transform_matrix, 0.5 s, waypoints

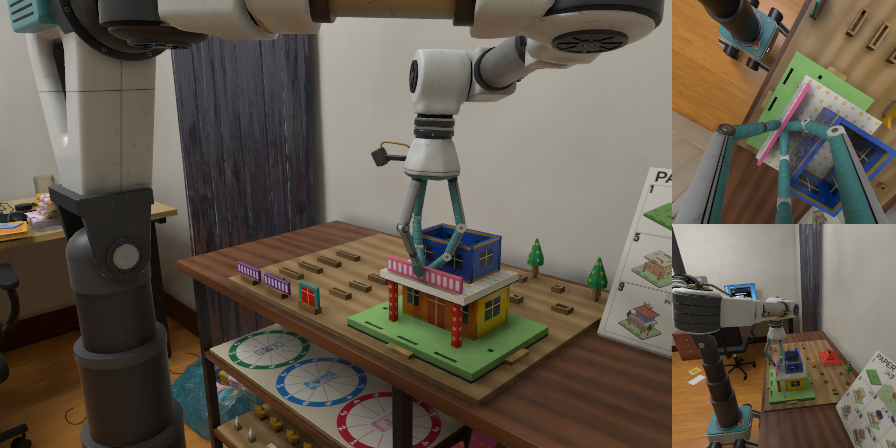R 412 -211 139, -8 1 -100, 100 0 -8, 4, tips 0 -12 200, 6 4 199, -5 4 199. Base. Camera -213 -733 432, 63 74 -26, 75 -65 -4
matrix: -0.002 0.997 -0.076 0.412 1.000 0.003 0.008 -0.211 0.009 -0.076 -0.997 0.139; gripper: 0.004; thumb: 0.000 -0.012 0.200; index: 0.006 0.004 0.199; middle: -0.005 0.004 0.199
base: 0.000 0.000 0.000

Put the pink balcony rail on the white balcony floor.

matrix: -0.001 0.997 -0.074 0.412 1.000 0.001 0.008 -0.211 0.008 -0.074 -0.997 0.139; gripper: 0.018; thumb: 0.000 -0.018 0.199; index: 0.013 0.008 0.199; middle: -0.013 0.008 0.199
